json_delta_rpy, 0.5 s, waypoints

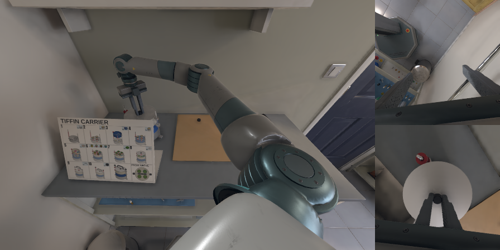R 728 -276 1038, 0 0 -100, -5 -100 0, 21. L 198 555 1193, 0 0 -100, 0 100 0, 128. Base. Head -45 41. Camera 113 -58 1460, 53 -53 -66, -70 -71 0

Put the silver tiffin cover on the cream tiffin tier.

{"right": {"position": {"x": 0.1, "y": -0.3, "z": -2.0}, "rotation": {"roll": -0.2, "pitch": 0.1, "yaw": 0.0}, "grip": 0.27}, "left": {"position": {"x": 0.1, "y": -0.1, "z": 0.0}, "rotation": {"roll": 0.0, "pitch": 0.1, "yaw": 0.0}}, "base": {"forward": 0.1, "left": 0.0, "turn_left": 0.0}}
